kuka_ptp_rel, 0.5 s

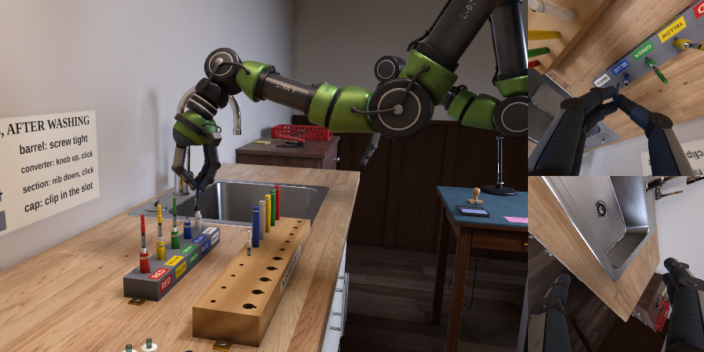R joints 20 -22 137 0 -109 2, 392 -338 201, 67 -27 -70, 64 -27 72, 126, tips 0 -75 146, 12 74 147, -12 74 147. L joints -7 22 84 -24 -79 -122, 653 178 158, 6 -17 -98, 66 75 -8, 0, tips 0 6 144, 12 -7 147, -12 -4 145. Torso joints 830. Base. Camera 260 1032 365, 27 -94 -20, -96 -28 2

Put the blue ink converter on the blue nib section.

L: PTP_REL {A1 1.01, A2 1.90, A3 -4.01, A4 0.27, A5 2.31, A6 -0.02}
